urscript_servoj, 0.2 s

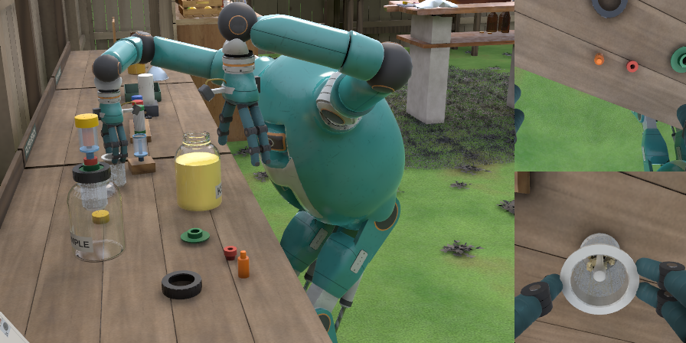R joints 117 76 -79 106 101 -88 -34, 507 -225 101, 1 0 -100, 0 100 0, 60, tips 0 -40 145, 12 37 146, -12 37 146. L joints 159 97 -109 94 -66 106 -62, 459 399 274, 0 0 -100, 0 -100 0, 126, tips 0 75 145, 12 -74 147, -12 -74 147. Torso joints 372. Base. Camera 1061 1484 657, -48 -81 -33, -86 51 -2
servoj([2.0387, 1.3243, -1.3841, 1.8547, 1.7685, -1.5277, -0.5874]) # right
rq_move(134) # right
set_thumb([0.000, -0.040, 0.145]) # right
set_index([0.012, 0.037, 0.146]) # right
set_middle([-0.012, 0.037, 0.146]) # right
servoj([2.7731, 1.6914, -1.8951, 1.6427, -1.1533, 1.8490, -1.0852]) # left
rq_move(0) # left
set_thumb([0.000, 0.075, 0.145]) # left
set_index([0.012, -0.074, 0.147]) # left
set_middle([-0.012, -0.074, 0.147]) # left
set_torso([0.372])
set_base([0.000, 0.000, 0.0000])

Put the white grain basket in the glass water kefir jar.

servoj([2.1110, 1.3290, -1.3559, 1.8234, 1.8286, -1.6091, -0.6207]) # right
rq_move(163) # right
set_thumb([0.000, -0.036, 0.145]) # right
set_index([0.012, 0.033, 0.146]) # right
set_middle([-0.012, 0.033, 0.147]) # right
servoj([2.7741, 1.6920, -1.8947, 1.6427, -1.1534, 1.8499, -1.0854]) # left
